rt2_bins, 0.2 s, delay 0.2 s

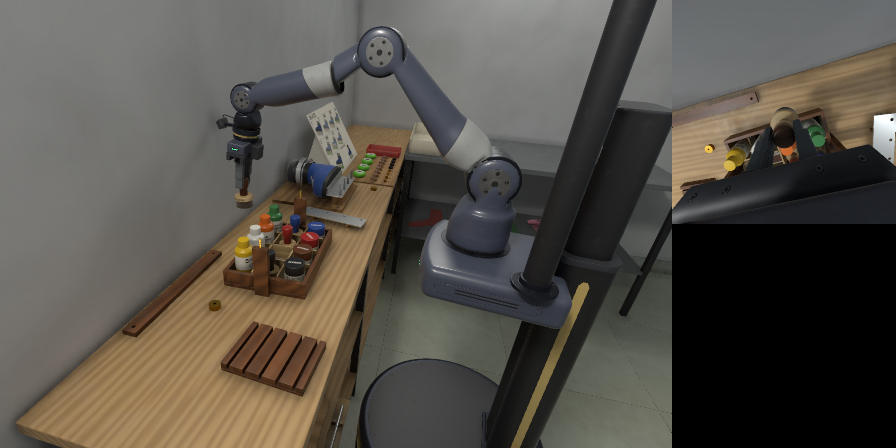R 679 74 199, 14 1 -99, 12 -99 0, 28. Base. Camera 121 884 564, 29 -84 -45, -93 -35 5

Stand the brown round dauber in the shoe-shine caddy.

0 93 144 129 128 128 128 255 128 128 128
